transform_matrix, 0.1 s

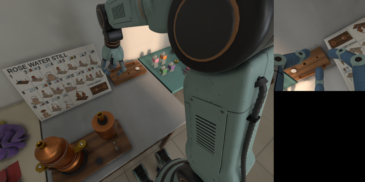R 488 30 225, 14 6 -99, 85 51 15, 40, tips 0 -28 147, 24 14 147, -24 14 147. Base. Camera 42 170 627, 53 -33 -78, -52 -85 0
matrix: -0.509 0.849 0.142 0.488 0.861 0.506 0.058 0.030 -0.022 0.152 -0.988 0.225; gripper: 0.040; thumb: 0.000 -0.028 0.147; index: 0.024 0.014 0.147; middle: -0.024 0.014 0.147
base: 0.000 0.000 0.000

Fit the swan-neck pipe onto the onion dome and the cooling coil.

matrix: -0.407 0.894 0.186 0.533 0.913 0.402 0.067 0.002 -0.015 0.198 -0.980 0.208; middle: -0.024 0.014 0.146
